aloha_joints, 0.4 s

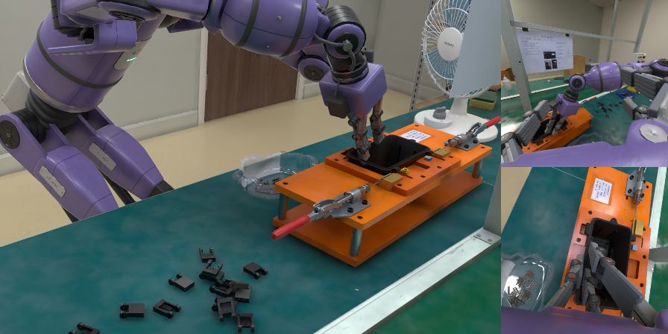R joints -40 144 75 84 125 -54 137, 702 -114 114, 19 43 -88, 96 -27 7, 6. L joints 90 42 -5 143 -126 76 49, 515 -62 391, 56 -82 -7, -79 -56 26, 128. Torso joints 242. Camera 952 -1192 544, -37 83 -42, 90 44 7
[1.568, 0.729, -0.092, 2.500, -2.194, 1.334, 0.848, 1.00, -0.694, 2.520, 1.309, 1.458, 2.184, -0.949, 2.388, 0.04, 0.242]

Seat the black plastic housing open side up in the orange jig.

[1.569, 0.729, -0.092, 2.499, -2.194, 1.334, 0.847, 1.00, -0.695, 2.518, 1.308, 1.460, 2.183, -0.948, 2.387, 0.22, 0.242]
